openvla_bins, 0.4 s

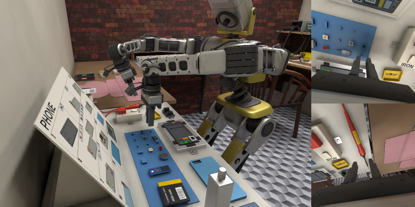R -104 -56 966, 32 83 46, -31 -37 88, 33. L -22 69 769, -4 93 36, -31 -35 88, 18. Base. Camera 409, 0 -92 -39

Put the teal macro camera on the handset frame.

128 128 128 128 128 128 77 106 130 117 130 126 131 41 128 128 128
